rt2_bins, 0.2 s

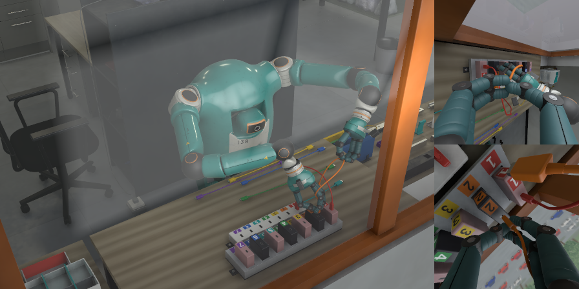R 623 -76 116, 48 25 -84, 48 73 49, 0, tips 0 -2 142, 12 13 147, -12 -3 141. L 608 35 258, 24 -66 -71, -5 -74 67, 0, tips 0 7 130, 12 -4 131, -12 -3 131. Base. Camera 1545 -1000 1233, -71 43 -55, 53 84 -4

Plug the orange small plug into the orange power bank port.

0 129 128 128 128 129 129 255 128 128 128 128 128 128 128 128 128 128 128 128 128 128 128 255 128 128 128 128 128 128 128 128 128 128 128 128
